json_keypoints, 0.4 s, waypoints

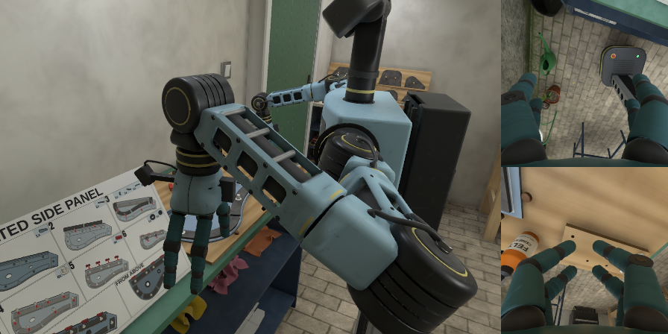R 322 -561 924, -23 -1 -97, 8 -100 -1, 19, tips 19 -18 131, 19 18 131, -19 18 131, -19 -18 131. L 272 409 1124, 0 0 -100, 0 -100 0, 112, tips 19 66 131, 19 -66 131, -19 -66 131, -19 66 131. Base. Camera 118 825 1444, 19 -90 -38, -97 -22 5
{"right": {"points": [349.5, -560.1, 1040.9, 320.3, -541.4, 924.3, 323.6, -580.5, 923.8], "thumb": [19.0, -17.8, 130.5], "index": [18.6, 17.6, 131.1], "middle": [-18.6, 18.1, 130.9], "ring": [-18.6, -18.1, 130.7]}, "left": {"points": [272.4, 409.2, 1243.7, 272.2, 343.3, 1123.7, 272.1, 475.0, 1123.7], "thumb": [18.6, 66.1, 131.0], "index": [18.6, -66.1, 131.1], "middle": [-18.6, -66.1, 131.1], "ring": [-18.6, 66.1, 131.0]}, "base": [0.0, 0.0, 0.000]}

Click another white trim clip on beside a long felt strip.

{"right": {"points": [276.1, -693.3, 1015.8, 251.3, -666.3, 899.9, 241.0, -704.1, 899.9], "thumb": [19.0, -17.9, 130.5], "index": [18.6, 17.0, 130.6], "ring": [-18.6, -18.2, 130.6]}, "left": {"points": [272.3, 408.3, 1243.9, 272.1, 342.6, 1123.8, 272.0, 474.3, 1123.9]}, "base": [0.0, 0.1, 0.000]}
